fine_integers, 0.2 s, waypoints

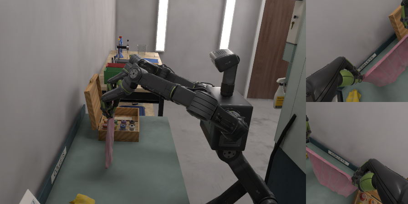R 586 -67 303, 4 25 -97, 99 13 8, 0, tips 15 39 125, 23 46 124, 7 50 125, -10 43 56, -22 42 51. L 583 181 314, 8 0 -100, -98 16 -7, 0, tips 14 -41 126, 23 -44 124, 7 -53 128, -11 -43 56, -22 -41 51. Base. Camera 484 1286 792, -7 -93 -35, -100 5 7
58552,-6693,30298,-19600,-22539,-3310,0,1462,3877,12478,2310,4621,12373,650,4959,12534,-1008,4334,5578,-2193,4194,5098,58301,18081,31444,-19960,23505,-769,0,1432,-4056,12597,2311,-4446,12367,734,-5315,12764,-1051,-4328,5569,-2207,-4146,5054,0,0,0

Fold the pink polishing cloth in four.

57886,-6417,27744,-19602,-22535,-3304,0,1928,7285,10745,1911,3494,11734,427,3366,11601,-1023,4362,5560,-2132,4116,5124,57622,18333,29783,-19949,23510,-779,0,1905,-8021,10723,1862,-3293,11731,361,-3213,11552,-1072,-4350,5555,-2165,-4146,5043,-1,-5,2
